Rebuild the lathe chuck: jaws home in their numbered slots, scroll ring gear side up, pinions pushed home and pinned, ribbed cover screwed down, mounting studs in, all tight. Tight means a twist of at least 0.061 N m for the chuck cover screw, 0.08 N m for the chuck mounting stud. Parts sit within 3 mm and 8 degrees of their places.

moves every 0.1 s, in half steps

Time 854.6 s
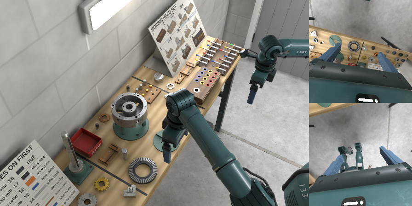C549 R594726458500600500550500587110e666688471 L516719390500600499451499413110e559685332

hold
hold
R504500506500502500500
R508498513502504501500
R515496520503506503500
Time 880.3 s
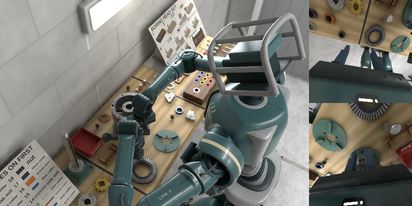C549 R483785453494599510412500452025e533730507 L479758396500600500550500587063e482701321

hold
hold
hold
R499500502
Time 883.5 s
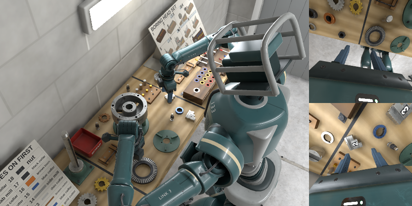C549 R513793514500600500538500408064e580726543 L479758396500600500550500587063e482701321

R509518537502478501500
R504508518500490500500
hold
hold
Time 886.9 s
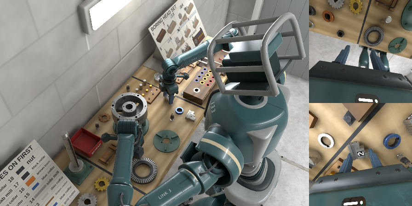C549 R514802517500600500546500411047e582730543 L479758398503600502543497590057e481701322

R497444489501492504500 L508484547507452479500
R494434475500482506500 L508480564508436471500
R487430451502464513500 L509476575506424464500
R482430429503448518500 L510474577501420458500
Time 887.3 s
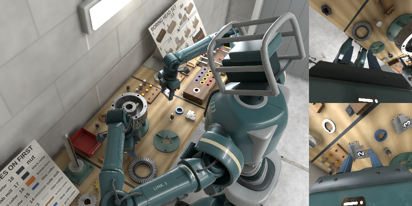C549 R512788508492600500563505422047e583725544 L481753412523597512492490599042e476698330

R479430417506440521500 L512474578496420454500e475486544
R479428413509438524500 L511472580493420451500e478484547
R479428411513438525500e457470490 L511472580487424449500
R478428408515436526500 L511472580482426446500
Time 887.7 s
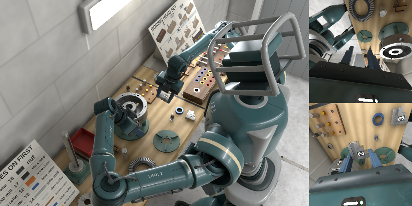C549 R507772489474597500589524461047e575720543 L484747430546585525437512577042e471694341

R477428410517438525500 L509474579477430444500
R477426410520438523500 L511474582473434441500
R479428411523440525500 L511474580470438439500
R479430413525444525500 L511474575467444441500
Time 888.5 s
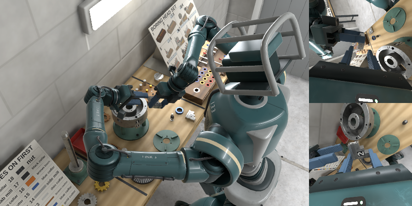C549 R499747458447585499578549538047e550705530 L488738458574553541441581504042e464696364

R496488486505492504500 L504496514493492489500
hold
R500498500 L501500498500500500500
hold
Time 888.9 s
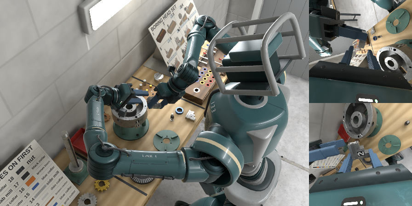C549 R498746456445584499576550542047e549703528 L488737460576550542445584499042e464696365

L502502501
L511510504
L523518506
L528522509
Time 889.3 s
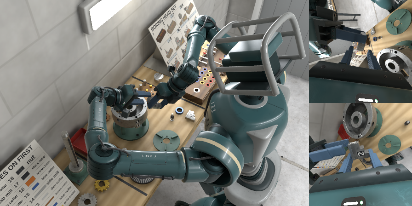C549 R498746456445584499576550542047e549703528 L491740460576550542445584499042e464697365

L529520514
L527518515e499500516
L522514511e501490517
L513506506
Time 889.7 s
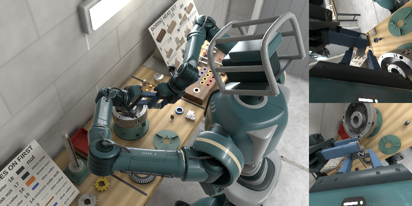C549 R498746456445584499576550542047e549703528 L497744463576550542445584499042e464697368

L504502501
L500500500
L500500500500502500460
L500500500500502500460
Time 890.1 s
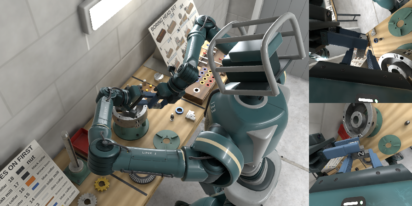C549 R498746456445584499576550542047e549703528 L497744463576550541445584499035e464696369

L500500500502500501461
hold
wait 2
R502498501
L500500500500500500500
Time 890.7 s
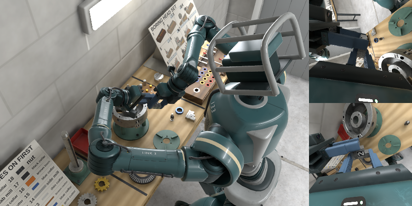C549 R498746456446584499576550542047e549703528 L497744463576550542445583500020e464697368

hold
hold
R500498500499500502515
hold
hold
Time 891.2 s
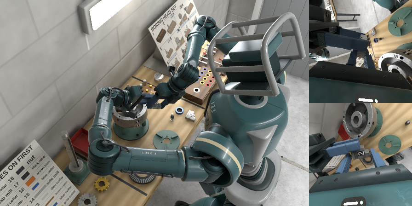C549 R498746456445584499576550542062e549703529 L497744463576550542445583500020e464697368

R500500500500500500500
R506494500
R516478501
R528472505499500496500
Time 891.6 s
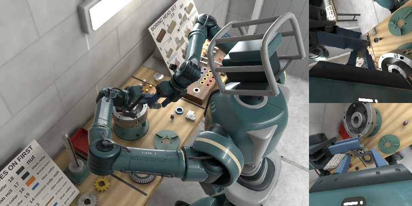C549 R500742456445584499576550542062e550702529 L497744463576550542445583500020e464697368

R537476510497502489500
R547494522495504477497
R560520535491508463500
R568544544492510455500e542522533 L508502503500502506500
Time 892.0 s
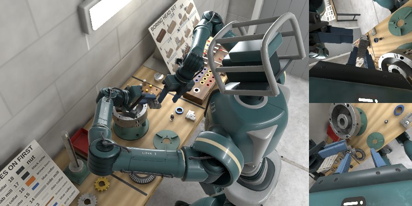C549 R512744462464593496587535536059e555701533 L497744463575551542444583500020e464697368

R566562549493510458500e547528530 L523508508503504518500
R563576551495510465500 L535518520504508533500e509456528
R559588551499510472500 L538530538503512549500e521428564
R552594553501510479500 L530540563497518560500
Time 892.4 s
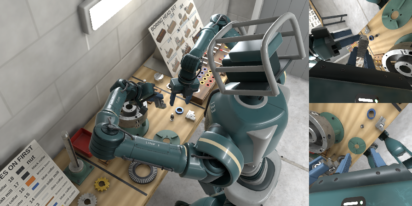C549 R525761473488599495595513528059e567710540 L504749470561570538423563507020e466687376

R547596549503508484500 L513548582491520565500
R542596546504508489500 L492550592487522563500
R540596545503508491500 L478550596485526563500
R537588542503506491500 L463550593483532558500
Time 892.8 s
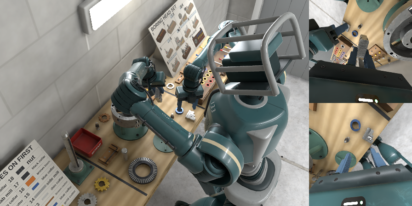C549 R535782483497600498597504523059e580720544 L502760490527594521405522521020e480676407

R532578538504506493500 L448548586481540551500e568548624
R522560528504504495500 L441544571480542540500e552576602
R515540520503502497500 L442540552482538530500e539588578
R509524511 L455536534485528520500e527584551
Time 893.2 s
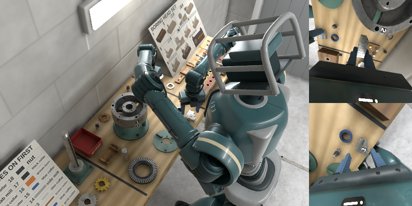C549 R540794489500600500598500520059e587725545 L490770505503600503412501547020e493690430

R505510504500502500500 L473532516491516509500e513566525
L486522504497508503500e501538511
hold
hold
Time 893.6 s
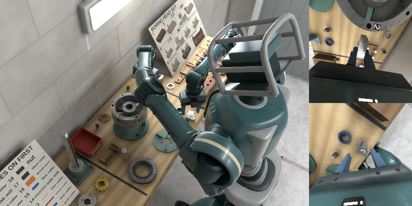C549 R540795489500600500598500520059e588726545 L488774506500600500415500552020e495700433

L500498500
L500500500
L499510497
L497528497498500499500e496526501
L495546496e495540503
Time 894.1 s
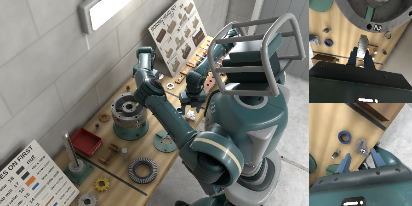C549 R540795489500600500598500520059e588726545 L488776506500600500414500552020e494702433

L493556496e497538501
L492546491499498502500e492532497
L491524484e482520490
L489508482
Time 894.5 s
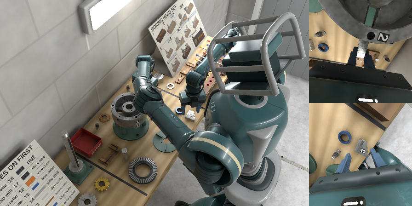C549 R540795489500600500598500520059e588726545 L486786504500600499414500551020e492709432

L491500484
L494496487
hold
hold
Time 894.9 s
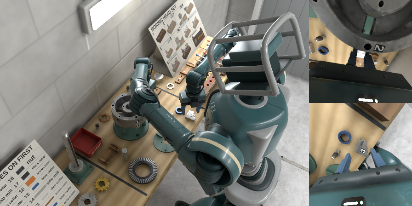C549 R540795489500600500598500520059e588726545 L484787501500600500414500551020e489708430

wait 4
L497498501
hold
hold
L492498491
L485498480
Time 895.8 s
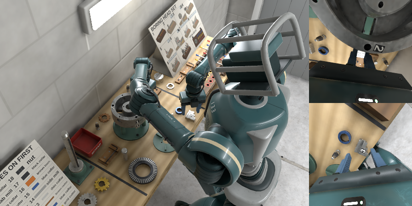C549 R540795489500600500598500520059e588726545 L484787501500600499414500551020e489708430

L484498473
L483498475
L490498486
L495498496500500500510
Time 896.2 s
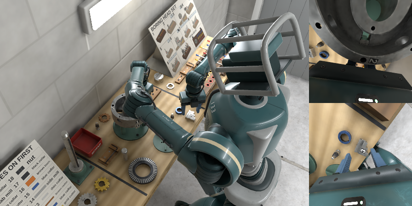C549 R540795489500600500598500520059e588726545 L482787496500600500414500551020e485706426

hold
hold
hold
L502500501497500501500
